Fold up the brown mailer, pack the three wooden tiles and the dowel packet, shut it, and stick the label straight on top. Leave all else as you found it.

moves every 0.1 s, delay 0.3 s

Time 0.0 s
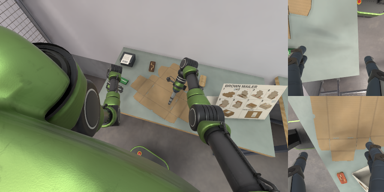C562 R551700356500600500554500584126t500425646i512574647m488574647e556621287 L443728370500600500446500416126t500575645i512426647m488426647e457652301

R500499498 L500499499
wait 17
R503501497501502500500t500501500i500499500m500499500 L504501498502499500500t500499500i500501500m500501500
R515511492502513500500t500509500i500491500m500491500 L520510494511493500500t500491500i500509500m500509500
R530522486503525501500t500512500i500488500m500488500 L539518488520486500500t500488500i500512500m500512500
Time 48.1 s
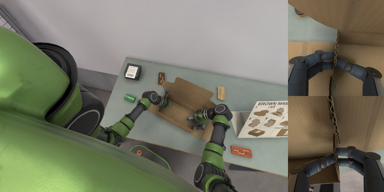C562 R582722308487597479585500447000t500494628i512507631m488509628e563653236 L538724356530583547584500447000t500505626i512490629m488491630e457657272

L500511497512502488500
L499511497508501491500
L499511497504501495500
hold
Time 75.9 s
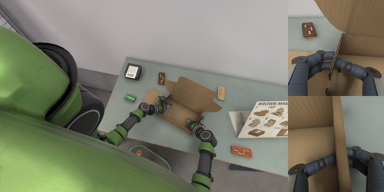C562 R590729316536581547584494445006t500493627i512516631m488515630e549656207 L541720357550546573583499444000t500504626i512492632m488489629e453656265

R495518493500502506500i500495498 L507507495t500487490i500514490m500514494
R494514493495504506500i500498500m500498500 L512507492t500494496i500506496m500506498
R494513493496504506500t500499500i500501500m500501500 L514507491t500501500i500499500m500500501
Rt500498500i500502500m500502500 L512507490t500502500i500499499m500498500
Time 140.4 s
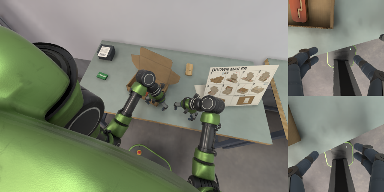C562 R556686318499600503583502444080t500451646i512548646m488548646e551656228 L516682329503600500583498445080t500549645i512452647m488453647e454657273

B515495476
B525491462
B533488450
B539485439
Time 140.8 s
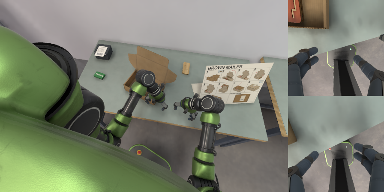C562 R557686318500600503583502444080t500451646i512548646m488548646e555656226 L517682329503600500584497445080t500549645i512452647m488453647e457657270

B543482432
B546482428
B546482427
B544483430
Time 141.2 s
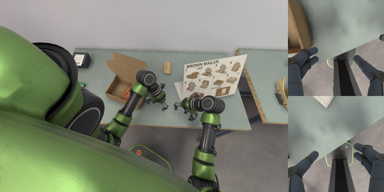C562 R557686317500600503583502444080t500451646i512548646m488548646e552656225 L517682329503600499583497445080t500549645i512452647m488453647e454657268

B540484437
B534487445
B527490456
B519493470
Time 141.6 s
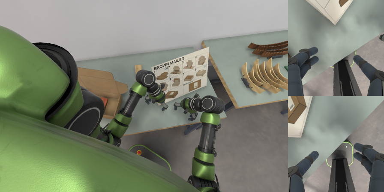C562 R557686317500600503583502444080t500451646i512548646m488548646e552656224 L517683328503600499583497445080t500549645i512452647m488453647e453657267

B509496486
hold
hold
hold
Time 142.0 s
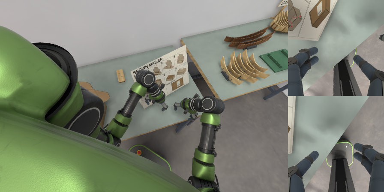C562 R556686317499600503583502444080t500451646i512548646m488548646e552656224 L516682328503600499583497445080t500549645i512452647m488453647e455656269

hold
hold
hold
hold
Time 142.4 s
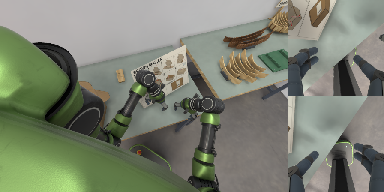C562 R557686318500600503583502444080t500451646i512548646m488548646e555656226 L517682329503600500583497445080t500549645i512452647m488453647e457657271

hold
hold
hold
hold
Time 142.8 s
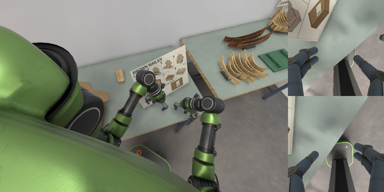C562 R557686317500600503583502444080t500451646i512548646m488548646e554656225 L517682329503600499583497445080t500549645i512452647m488453647e456657270

L498481511506495500500
L496461522511489500500
L495446532516484500500
L494441535517482500500
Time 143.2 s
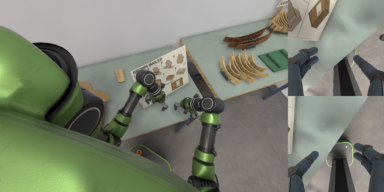C562 R557686318500600503583502444080t500451646i512548646m488548646e554656225 L517682329503600500584497445080t500549645i512452647m488453647e457657270

L494441537517481499500
L493441538516480499500
L490444541514479498500
L487446544512479497500
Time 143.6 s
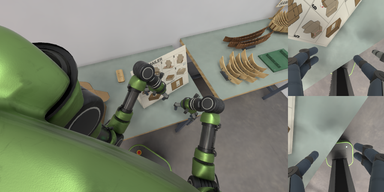C562 R557686318500600503583502444080t500451646i512548646m488548646e554656225 L515663341501598519593506463080t500549645i512452647m488453647e461657277

L482452547509480496500
L477458550507480495500
L471466554503481495500
L466475556500482495500
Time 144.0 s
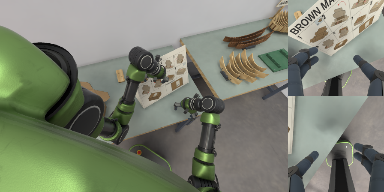C562 R557686318500600503583502444080t500451646i512548646m488548646e554656225 L512648354499595531598507483080t500549645i512452647m488453647e465656285

L462487557497484495500
L458497556494486495500
L455509553492487495500
L453518549491489495500
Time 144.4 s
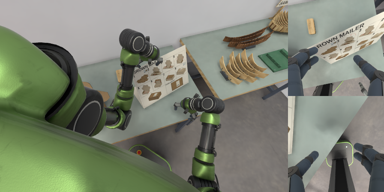C562 R557686317500600503583502444080t500451646i512548646m488548646e554656225 L503637372497594533600501505080t500549645i512452647m488453647e469652300

L453528544491491496500
L454536539491493497500
L456543534491494498500
L458548529491495499500
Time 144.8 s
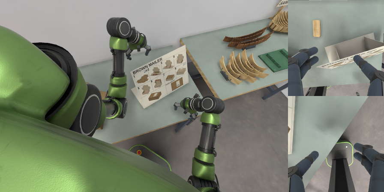C562 R557686317500600503583502444080t500451646i512548646m488548646e554656225 L489641389499597524598496519080t500549645i512452647m488453647e464648311

L460552523492497499500
L462555519492498500500
L464559514493498500500
L466561510494499501500
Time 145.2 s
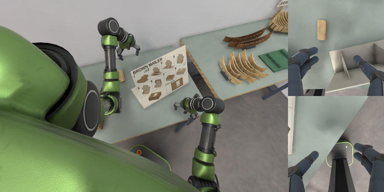C562 R557686317500600503583502444080t500451646i512548646m488548646e554656225 L473657401500599511597497526080t500549645i512452647m488453647e457646316

L468563506495499501500
L469563503496500502500
L471564500497501502500
L474561498498501502500
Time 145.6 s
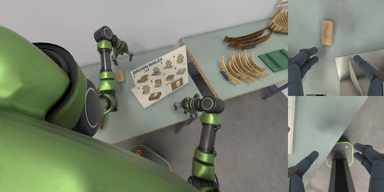C562 R557686317500600503583502444080t500451646i512548646m488548646e554656225 L463674405500600504596499527080t500549645i512452647m488453647e454646316

L482544498
L491524498
hold
L500501498500500500500
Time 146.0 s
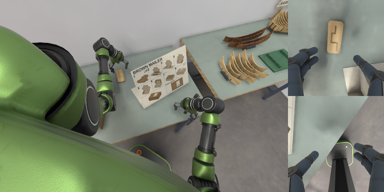C562 R557686317500600503583502444080t500451646i512548646m488548646e554656225 L453695406499600500596501527080t500549645i512452647m488453647e452646316

hold
hold
L500515499
L500531499
L501544499
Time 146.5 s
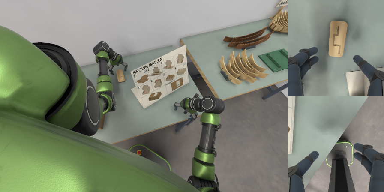C562 R557686317500600503583502444080t500451646i512548646m488548646e554656225 L452699406498600499596502527080t500549645i512452647m488453647e451646316

L501545499
L501539499
L500530499
L500518499
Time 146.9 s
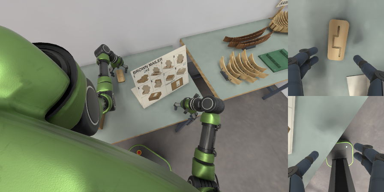C562 R557686317500600503583502444080t500451646i512548646m488548646e554656225 L452707406499600499596502527080t500549645i512452647m488453647e451645317

L500508498
hold
hold
Lt500500501
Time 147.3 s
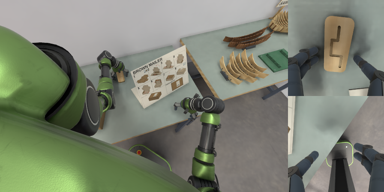C562 R557686317500600503583502444080t500451646i512548646m488548646e554656225 L452719406499600499596502527080t500549645i512452647m488453647e451645318

hold
Lt500491501i500508500m500508500
Lt500488500i500512500m500512500
Li500512500m500512500
Lt500488500i500512500m500512500
Lt500489500i500506500m500505500
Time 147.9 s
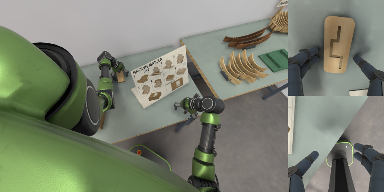C562 R557686317500600503583502444080t500451646i512548646m488548646e554656225 L452719407499600500596501527078t500548646i512453647m488454647e450645319

Lt500495500i500505500m500505500
Lt500499500i500504500m500504500
Lt500488497i500510498m500510498
Lt500475493i500519495m500518495
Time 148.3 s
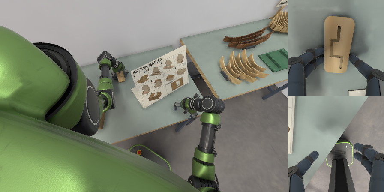C562 R557686317500600503583502444080t500451646i512548646m488548646e554656225 L452718407499600500596501527053t500537646i512467647m488467647e450645319

Lt500465487i500525492m500525492
L500496498t500467488
L500486498t500467488i500526492m500526492
L501471498
L501455499t500468489
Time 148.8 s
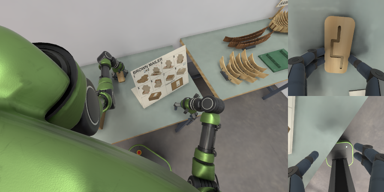C562 R557686317500600503583502444080t500451646i512548646m488548646e554656225 L452719406499600500596501527048t500534644i512469646m488470646e450645318

L501455498
L500469498
L500485498
hold
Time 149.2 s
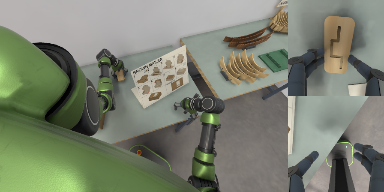C562 R557686317500600503583502444080t500451646i512548646m488548646e554656225 L452712406499600499596502527047t500534644i512469646m488470646e451645316

hold
hold
R500499498
R500495498e500495501 L500494499e500495501
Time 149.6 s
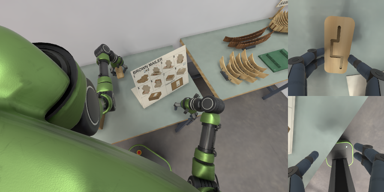C562 R557686317500600503583502444080t500451646i512548646m488548646e554656225 L452704406498600499596502527047t500534644i512469646m488470646e451646316

R500487498e500488501 L500487499e500487501
R500478499e500480502 L500477499e500479501
R500470499e501475503 L500469499e500474501
R500467499e501473503 L500466498e500473501
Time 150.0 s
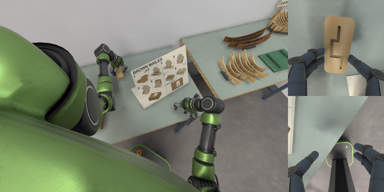C562 R557686317500600503583502444080t500451646i512548646m488548646e554656225 L452704406498600499596502527047t500534644i512469646m488470646e451646316

R501469498e500473502 L501469498e500472501
R501471498e500472501 L501470498e500472501
R501472498e500472501 L501471499e500471501
R500473499e500472501 L500472499e500471501
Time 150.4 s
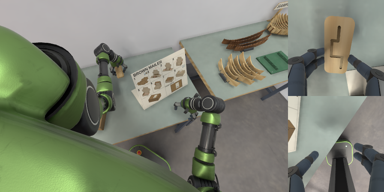C562 R557684317500600503583502444080t500451646i512548646m488548646e554656225 L452703406498600499596502527047t500534644i512469646m488470646e451646316

R500478499e500472499 L500477499e500471501
hold
hold
hold
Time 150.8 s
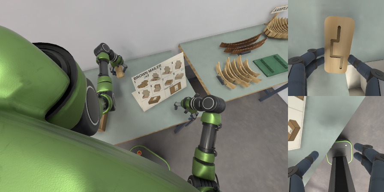C562 R557684317500600503583502444080t500451646i512548646m488548646e554656225 L452703406498600499596502527047t500534644i512469646m488470646e451646316

hold
hold
B497503502
B492509507
B485517512
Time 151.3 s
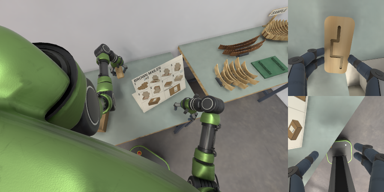C562 R557686317500600503583502444080t500451646i512548646m488548646e554656225 L452704406498600499596502527047t500534644i512469646m488470646e451646316

B479523517
B473529521
B468534525
B463539529
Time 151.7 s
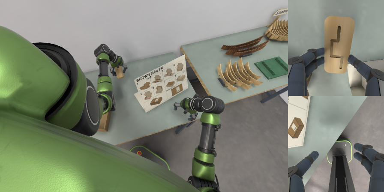C562 R555686317499600503583502444080t500451646i512548646m488548646e549656224 L451704406498600499596502527047t500534644i512469646m488470646e446646315

B460543532
B457546535
B454548537
B452550538
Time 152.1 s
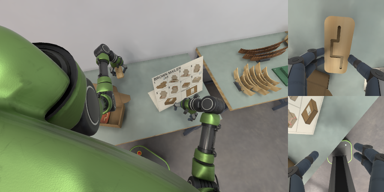C562 R556686317500600503583502444080t500451646i512548646m488548646e553656224 L452704406498600499596502527047t500534644i512469646m488470646e450646316

B451551538
B451550538
B452549538
B454548536
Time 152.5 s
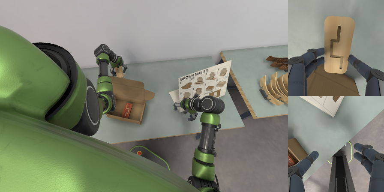C562 R556686317500600503583502444080t500451646i512548646m488548646e554656224 L452704406498600499596502527047t500534644i512469646m488470646e450646315

B457545534
B461541531
B465537528
B470533524
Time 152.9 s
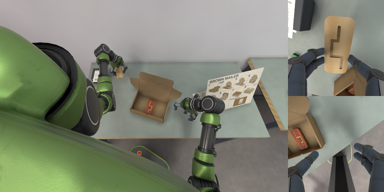C562 R557686317500600503583502444080t500451646i512548646m488548646e555656224 L453704406499600499596501527047t500534644i512469646m488470646e452646316

B475527520
B481521516
B487514511
B493508506
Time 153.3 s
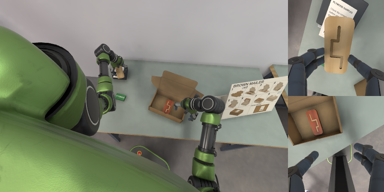C562 R558686317500600503583502444080t500451646i512548646m488548646e555656225 L453704406499600499596501527047t500534644i512469646m488470646e452646316

hold
hold
hold
hold
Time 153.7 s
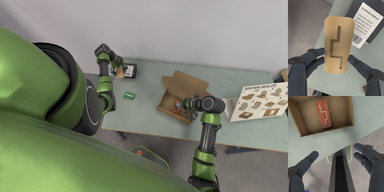C562 R558686317500600503583502444080t500451646i512548646m488548646e556656225 L453704406499600499596501527047t500534644i512469646m488470646e453646316

hold
hold
hold
Lt500468490m500527491
